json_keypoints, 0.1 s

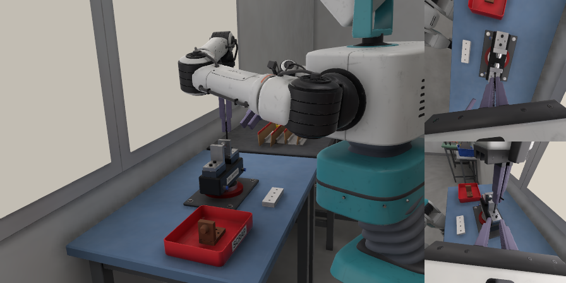R 531 -99 1050, 0 82 -58, 100 -1 0, 24. L 530 0 1058, 0 0 -100, 72 69 0, 4. Base. Camera -344 812 1355, 73 -63 -27, -66 -75 -6
{"right": {"points": [530.8, -196.8, 1119.6, 509.5, -98.8, 1050.1, 553.1, -99.1, 1050.0]}, "left": {"points": [530.1, -0.1, 1178.2, 538.6, 8.0, 1058.2, 521.2, -8.8, 1058.2]}, "base": [0.0, 0.0, 0.000]}

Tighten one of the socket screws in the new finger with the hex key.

{"right": {"points": [530.9, -196.4, 1119.7, 509.5, -98.5, 1050.3, 553.2, -98.8, 1050.2]}, "left": {"points": [530.1, -0.2, 1184.8, 536.7, 7.2, 1064.8, 523.2, -8.0, 1064.8]}}
